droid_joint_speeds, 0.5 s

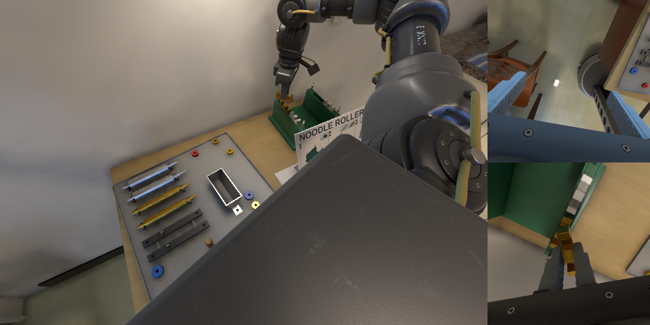R joints 111 66 -123 88 -78 4 -92, 470 -582 186, 0 -8 -100, -39 92 -8, 14. L joints 150 51 -134 118 -80 33 136, 420 399 396, 0 0 -100, -17 -98 0, 110. Torso joints 809. Base. Head -42 56. Camera 103 -48 672, 42 -37 -83, -67 -74 0

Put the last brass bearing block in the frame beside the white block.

[-0.06, 0.15, -0.14, -0.79, 0.13, 0.10, 0.10, 1.00, 0.00, 0.00, 0.00, 0.00, 0.00, 0.00, 0.00, 0.00, -0.001, 0.000, 0.000, 0.000, 0.00, 0.00]
